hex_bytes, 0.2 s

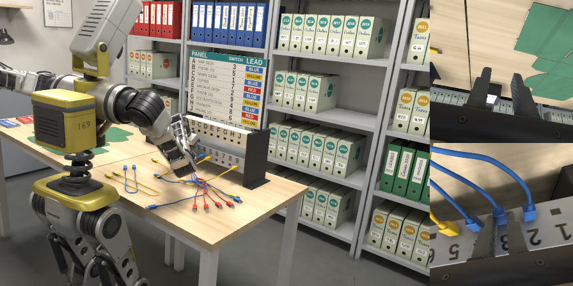R -56 556 1619, 39 80 46, -76 0 65, 15. L -546 461 1685, 32 87 38, -76 0 65, 29. Base. Camera 647, 2 30 95, 100 -7 0

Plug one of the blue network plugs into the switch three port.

7DB801828800800800FFF800800800800800800BCF800800800
